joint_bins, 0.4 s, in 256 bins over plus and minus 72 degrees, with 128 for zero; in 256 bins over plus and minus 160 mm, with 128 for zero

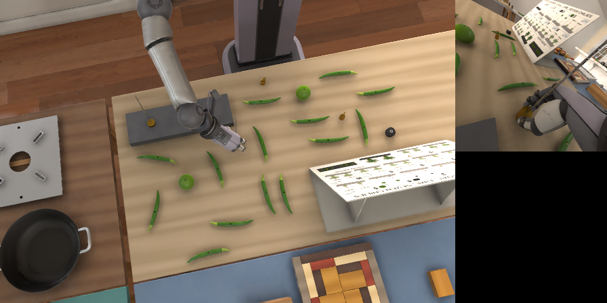R joints 96 65 65 80 -44 -49 -42, 522 -253 25, -19 22 -96, 76 65 0, 16, tips 13 23 104, 20 51 105, 4 52 105, -8 34 51. Torso joints 710. Base. Camera 902 -316 1109, -31 3 -95, 19 98 -3

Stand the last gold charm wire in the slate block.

142 140 124 139 118 127 146 6 127 123 131 129 130 129 129 130 130 128 129 126 128 128 128 128
